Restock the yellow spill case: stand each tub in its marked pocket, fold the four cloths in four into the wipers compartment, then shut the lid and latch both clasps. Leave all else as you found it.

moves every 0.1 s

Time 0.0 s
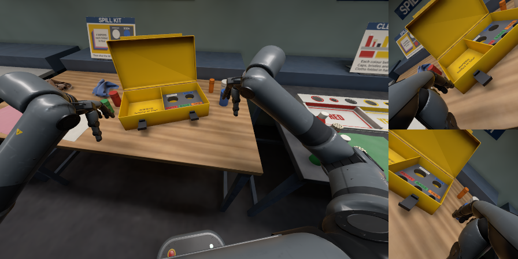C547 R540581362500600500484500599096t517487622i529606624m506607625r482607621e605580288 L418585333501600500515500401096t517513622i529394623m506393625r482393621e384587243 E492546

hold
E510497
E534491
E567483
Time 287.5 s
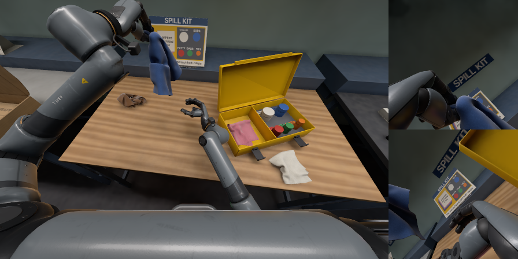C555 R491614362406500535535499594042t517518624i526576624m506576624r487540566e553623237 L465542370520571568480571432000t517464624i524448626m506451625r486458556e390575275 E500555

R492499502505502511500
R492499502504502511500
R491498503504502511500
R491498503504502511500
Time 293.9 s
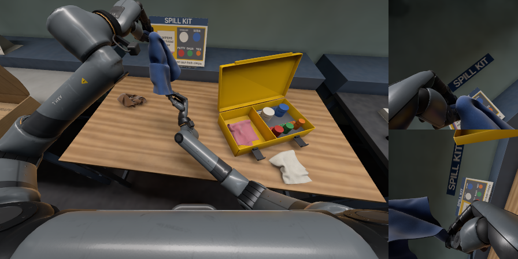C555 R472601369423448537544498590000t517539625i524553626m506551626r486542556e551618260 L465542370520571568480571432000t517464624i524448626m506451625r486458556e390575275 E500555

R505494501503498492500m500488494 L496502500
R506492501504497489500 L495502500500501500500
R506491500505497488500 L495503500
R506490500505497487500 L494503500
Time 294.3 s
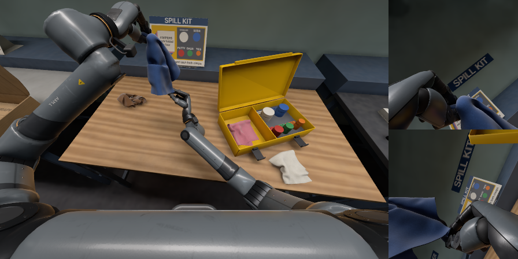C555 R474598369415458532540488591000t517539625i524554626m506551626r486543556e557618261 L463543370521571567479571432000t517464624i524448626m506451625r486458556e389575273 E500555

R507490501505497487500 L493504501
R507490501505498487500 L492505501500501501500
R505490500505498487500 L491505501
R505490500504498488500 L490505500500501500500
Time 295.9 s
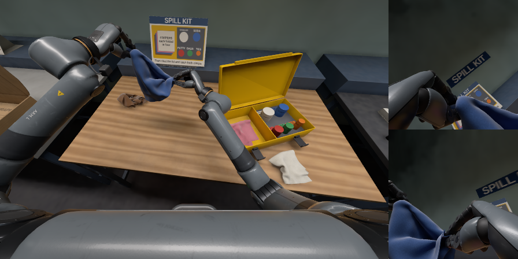C555 R481582369408527528508444583000t517540625i524553626m506550626r486543556e562617262 L445555371525571566475571434000t517464624i524448626m506451625r486458556e381577255 E500555

R502488499504502487500e511494512 L494512500
R502488500503503487500e510494512 L495513500501502500500
R502488500503504488500e509493512 L496514500
R501487499504504488500e509493512 L497514500501501499500
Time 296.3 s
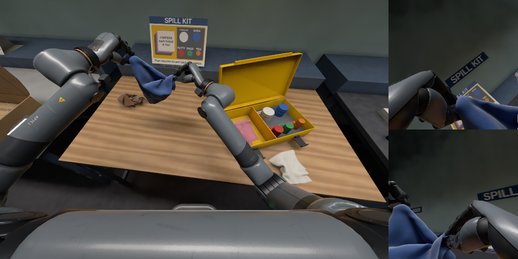C555 R483578369416543534501439580000t517540625i524553625m506550626r486543556e566614267 L443561371527570567473572436000t517464624i524448626m506451625r486458556e381579251 E500555

R501487499504504487500 L499514499501502499500
R501488499504504487500 L500514499501502499500
R501487499504505488500 L501514499
R501487499503506488500 L502515499501501500500
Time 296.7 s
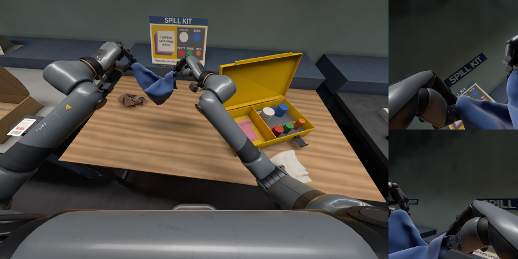C555 R483573369426554541495435576000t517540625i524553625m506550626r486543556e567612272 L442566371529568567473573437000t517464624i524448626m506451625r486458556e382582249 E500555

R501487499503506488500 L503514499502502500500
R500487499504506488500 L503513499501502499500
R500487499503507489500 L503513499501501499500
R499486499503507489500 L503512499501501500500
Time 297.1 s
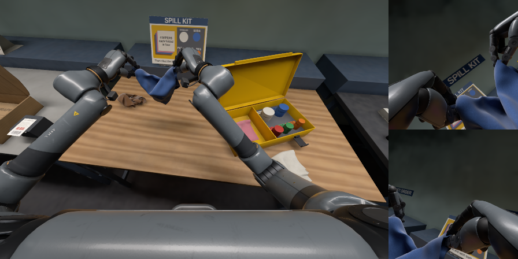C555 R484567369443564551490433573000t517540625i524553625m506550626r486543556e565609277 L444573370531567568472575439000t517464624i524448626m506451625r486458556e384586247 E500555

R499486499503508489500e496489515 L503511499501501500500
R499486499503508489500e499486518 L503510499501501499500
R499486499503509490500e499485518 L503509499501501499500
R499486499503509490500e498484519 L503508499501501500500
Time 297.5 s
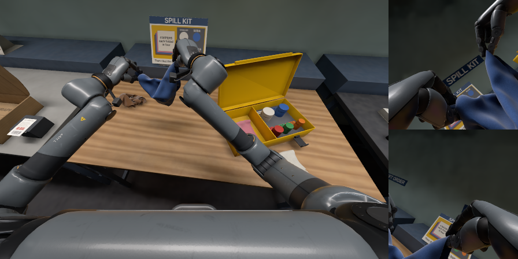C555 R484562369461570560488431572000t517540625i524553625m506550626r486543556e564604284 L445577370533565568472576441000t517464624i524448626m506451625r486458556e386589246 E500555

R499486499503509490500e494485517 L502508499501501500500
R498487499503510491500e490486515 L501507499
R497488499502509492500e489486514 L501505500
R497490500502508493500e493485514 L501504500500501500500
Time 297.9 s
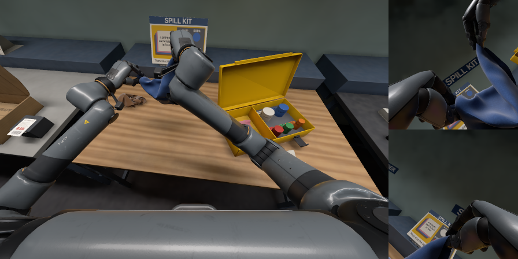C555 R484556369480571567489430571000t517540625i524553625m506550626r486543556e560598291 L446580370533565568471576442000t517464624i524448626m506451625r486458556e387591245 E500555

R499491500502506494500e497485513 L501504500
R500494500501505496500e501487511 L501503499
R500496499500503498500e502490508
L501500500
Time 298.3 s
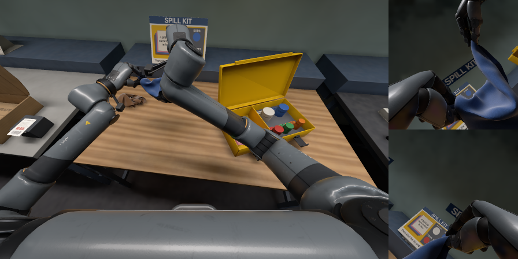C555 R484553369489571570490429570000t517540625i524553625m506550626r486543556e560592296 L446582369534565568471576442000t517464624i524448626m506451625r486458556e387591245 E500555

hold
hold
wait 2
R500499500 L500499499t501484494i499508497m500505496r500500501
L500498498t500499498i501494500m500491499r500501505
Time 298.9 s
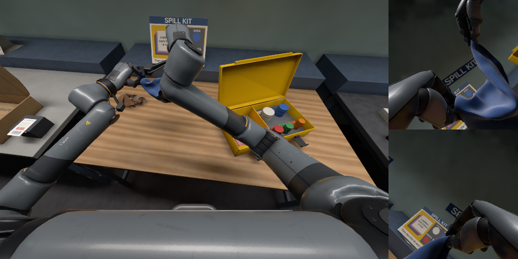C555 R484553369489571570490430570000t517540625i524553625m506550626r486543556e560592296 L446582370534565568471576442000t517464624i524447626m506451625r486458556e387591245 E500555

R500498500 Lt500515500i502482501m500475501r500503507
L499499499t500520500i502479500m500480500r500502507
R500498500 L498499498t500518500i502483499m500482499r500500506
L497498497i501491499
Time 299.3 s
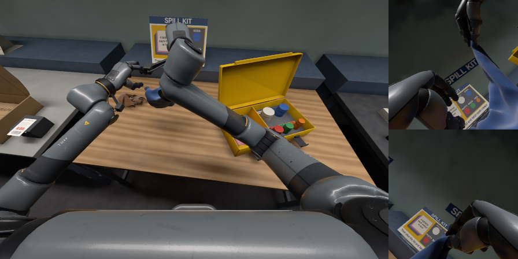C555 R484552369489571570490430570000t517540625i524553625m506550626r486543556e560591296 L446581369534565568471576442037t517481624i526427626m506428625r487460565e386591244 E500555

R501498500 L494495496t500503500m500495500r500500502
R501498500 L489492493
R500497499 L483489489500500499500
R500497499 L479488486
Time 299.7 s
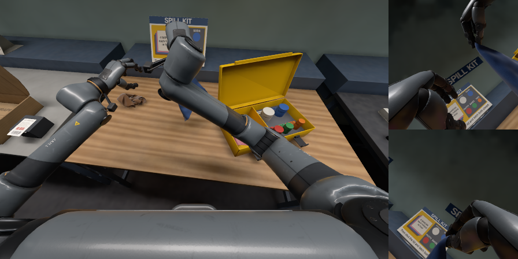C555 R484552369489571570490430570000t517540625i524553625m506550626r486543556e560591296 L441578366534565568471576442044t517484624i526424625m506423625r487460567e382585240 E500555

R500497499 L480492485498498496500
R500497500 L485498487495496492500
R500497500 L491506491494496490500
R501497500 L497510494494496489500
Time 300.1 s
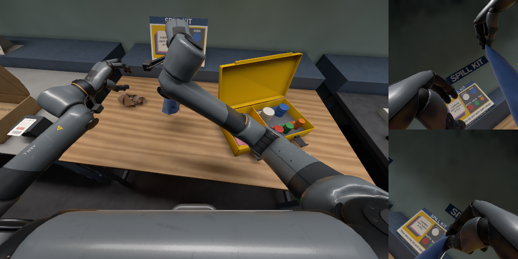C555 R484550369489571570490429570000t517540625i524553625m506550626r486543556e559591297 L435576361537565567480576438044t517484624i526423625m506423625r487460567e381583232 E500555

R500497500 L498512495494495489500
R500496500 L498512495493495489500
R500496500 L499512495493495489500
R500495500 L499511495494496490500
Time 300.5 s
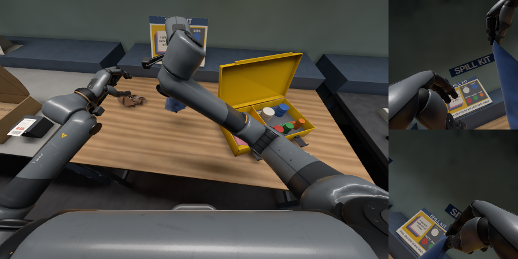C555 R484549369489571570490430570000t517540625i524553625m506550626r486543556e559590297 L434581358544564563497571430044t517484624i526423625m506423625r487460567e386592229 E500555

R500495500 L499512495494496490500
R500496500 L499512495494495489500
R500496500 L499512495494495489500
R500495499 L499512495494496490500
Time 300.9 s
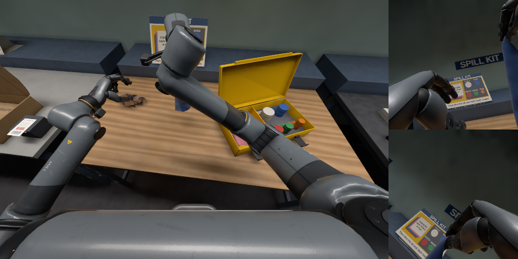C555 R484547369489571570490430570000t517540625i524553625m506550626r486543556e558589298 L434587356550562560515563423044t517484624i526423625m506423625r487460567e393599225 E500555

R500495499 L498512494493496490500
R500496500 L498512494493495489500
R501496500 L499512495494495489500
R501496500 L499512495494496490500
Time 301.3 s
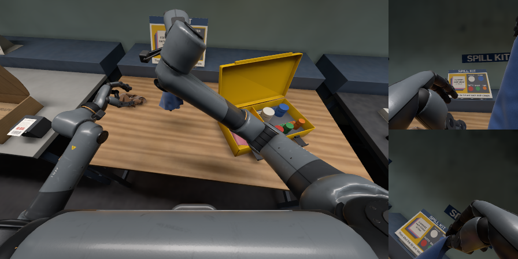C555 R484545369489571570490430570000t517540625i524553625m506550626r486543556e558588299 L433592354556559558529552419044t517484624i526423625m506423625r487460567e399604222 E500555

R500496500 L499512495494496490500
R500497500 L499512495494495489500
R500497499 L499512495493495489500
L499512495493495490500
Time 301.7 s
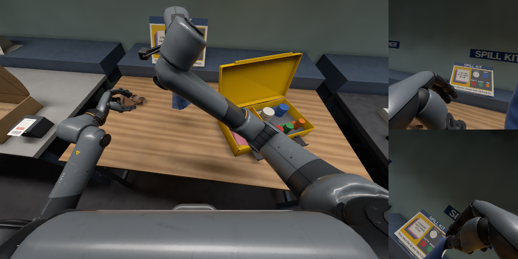C555 R484544369489571570490430570000t517540625i524553625m506550626r486543556e557587299 L433597352561555557540540418044t517484624i526423625m506423625r487460567e405608219 E500555

R500498500 L499512495494496490500
R500497500 L499513494494496490500
R500497500 L498512494494495489500
R500498500 L498512495494495489500
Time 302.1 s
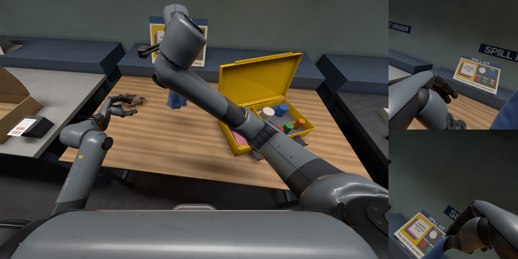C555 R484543369489571570490430570000t517540625i524553625m506550626r486543556e557587300 L432602349566550556552523418044t517484624i526423625m506423625r487460567e411612216 E500555

R501498500 L499512495494496490500
R501498500 L499512495493496490500
R500498500 L499510495494496491500
L499509496496497493500
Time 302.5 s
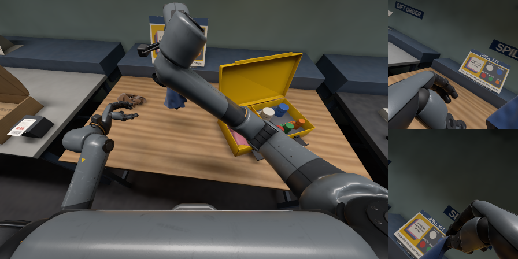C555 R484542369489571570490430570000t517540625i524553625m506550626r486543556e556586300 L432607347570545556559508420044t517484624i526423625m506423625r487460567e416613214 E500555

L500506497497498495500
R500499500 L500504498497498496500
L500502499
hold
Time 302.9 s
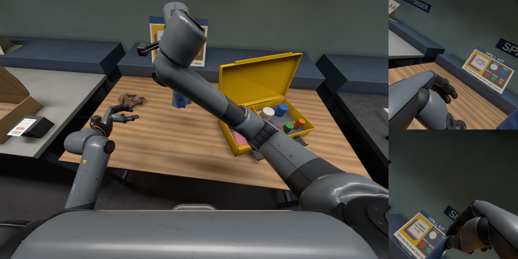C555 R484542369489571570490430570000t517540625i524553625m506550626r486543556e556586300 L432609346571543556562500422044t517484624i526423625m506423625r487460567e418614213 E500555

hold
hold
hold
hold
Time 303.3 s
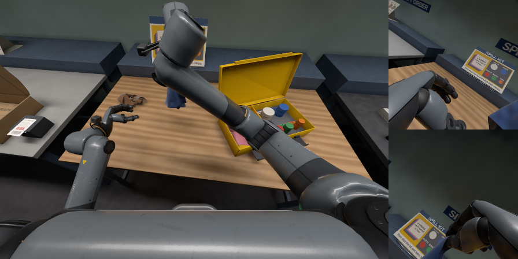C555 R484542369489571570490430570000t517540625i524553625m506550626r486543556e556586300 L432609346571543556562500422044t517484624i526423625m506423625r487460567e418614213 E500555

hold
hold
hold
hold
